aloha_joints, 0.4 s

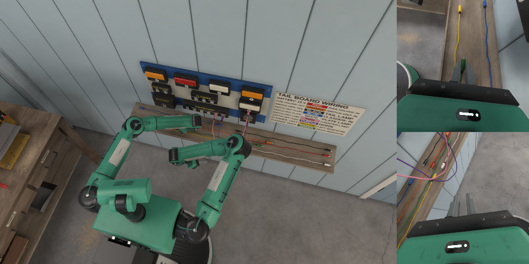R joints 103 15 -122 120 -105 102 -15, 484 -151 105, 35 -62 -71, -87 -49 0, 17. L joints 89 -2 -123 59 -99 99 -34, 684 99 34, 7 71 -70, 100 -9 1, 11. Torso joints 567. Base. Camera -94 -419 1713, 41 19 -89, 28 -96 -8
[1.559, -0.043, -2.151, 1.023, -1.730, 1.728, -0.587, 0.10, 1.801, 0.258, -2.130, 2.087, -1.837, 1.787, -0.259, 0.16, 0.567, 0.000, 0.000, 0.000]

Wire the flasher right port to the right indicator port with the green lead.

[1.631, 0.159, -2.193, 1.260, -1.797, 1.652, -0.593, 0.00, 1.741, 0.171, -2.097, 1.893, -1.763, 1.811, -0.230, 0.16, 0.567, 0.000, 0.000, 0.000]
